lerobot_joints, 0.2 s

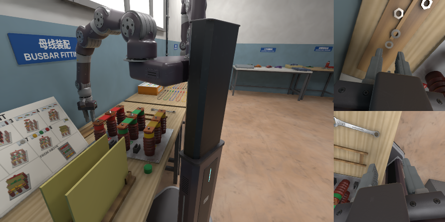R joints 35 28 21 132 -49 -1 48, 268 -331 1131, 1 1 -100, -56 -83 -1, 50. L joints 13 78 19 61 1 21 -56, 489 286 920, 0 -1 -100, -67 -74 1, 27. Torso joints 984. Base. Camera -461 564 1351, 65 -65 -39, -70 -71 1
{"right_j1.pos": 35.5, "right_j2.pos": 27.8, "right_j3.pos": 21.2, "right_j4.pos": 131.5, "right_j5.pos": -48.9, "right_j6.pos": -1.0, "right_j7.pos": 47.8, "right_grip.pos": 53, "left_j1.pos": 13.1, "left_j2.pos": 78.0, "left_j3.pos": 19.5, "left_j4.pos": 61.4, "left_j5.pos": 1.1, "left_j6.pos": 21.2, "left_j7.pos": -56.2, "left_grip.pos": 28, "t1.pos": 984.2, "forward.pos": 0.0, "left.pos": 0.0, "turn_left.pos": 0.0}

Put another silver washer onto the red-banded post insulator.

{"right_j1.pos": 35.5, "right_j2.pos": 27.8, "right_j3.pos": 21.3, "right_j4.pos": 131.5, "right_j5.pos": -48.9, "right_j6.pos": -0.9, "right_j7.pos": 47.8, "right_grip.pos": 53, "left_j1.pos": 13.1, "left_j2.pos": 82.3, "left_j3.pos": 18.8, "left_j4.pos": 57.8, "left_j5.pos": 0.9, "left_j6.pos": 20.2, "left_j7.pos": -58.0, "left_grip.pos": 29, "t1.pos": 984.4, "forward.pos": 0.0, "left.pos": 0.0, "turn_left.pos": 0.0}
